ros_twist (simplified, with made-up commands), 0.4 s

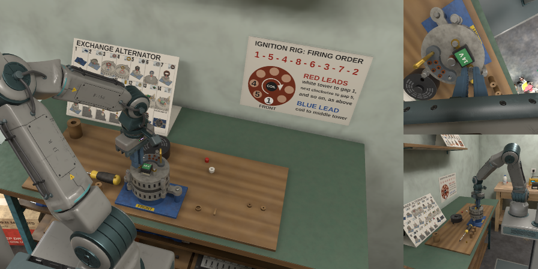R 392 61 182, 0 0 -100, -92 40 0, 8. Base. Camera -416 -314 1087, 73 17 -67, 26 -96 4

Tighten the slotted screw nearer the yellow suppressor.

twist: {linear: {x: -0.013, y: 0.001, z: -0.001}, angular: {x: 0.00, y: 0.00, z: 1.68}}
gripper: {position: 0.023}
cmd_vel: {linear: {x: 0.000, y: 0.000}, angular: {z: 0.000}}
